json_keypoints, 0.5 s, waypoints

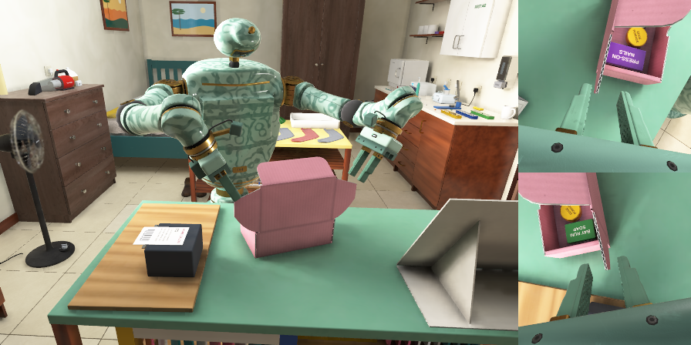R 646 -168 1001, -1 50 -87, 100 -1 -2, 31. L 647 177 999, -3 -50 -87, -100 1 3, 31. Base. Camera 1306 -354 1325, -87 33 -37, 35 94 1
{"right": {"points": [647.2, -227.9, 1105.2, 620.9, -168.0, 1001.5, 671.5, -168.8, 1000.6]}, "left": {"points": [651.2, 236.7, 1103.4, 621.9, 177.5, 1000.1, 672.9, 176.7, 998.6]}, "base": [0.0, 0.0, 0.000]}

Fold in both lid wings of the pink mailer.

{"right": {"points": [645.2, -213.2, 1075.2, 623.5, -152.9, 971.0, 671.0, -154.5, 971.0]}, "left": {"points": [658.2, 217.5, 1073.0, 632.2, 158.8, 969.1, 678.7, 157.0, 968.8]}, "base": [0.1, -0.2, 0.000]}
